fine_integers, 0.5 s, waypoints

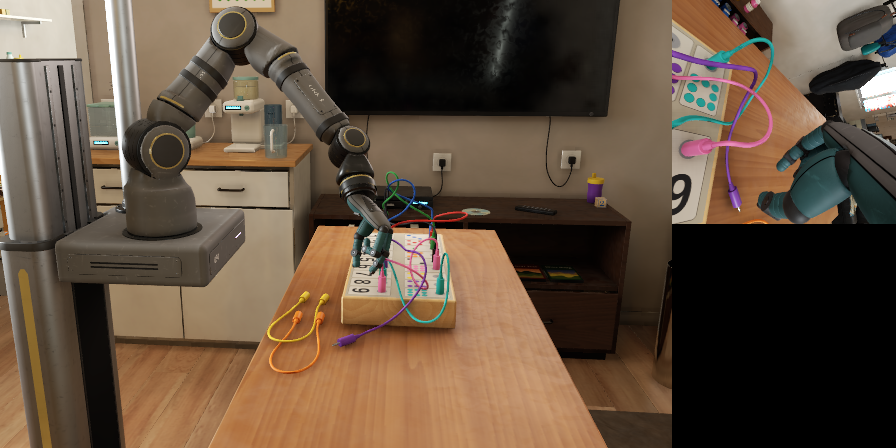R 459 -121 123, -25 -27 -93, 73 -68 0, 15, tips 13 20 104, 13 59 105, 6 36 62. Base. Camera 517 -1122 465, -10 96 -26, 99 11 0
45859,-12111,12326,27065,11714,-5192,1535,1310,1983,10420,1315,5931,10493,566,3626,6180,0,0,0

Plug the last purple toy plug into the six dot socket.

43739,-17228,1189,26617,12152,-5344,1542,1308,1998,10423,1312,5907,10489,566,3629,6194,0,1,0
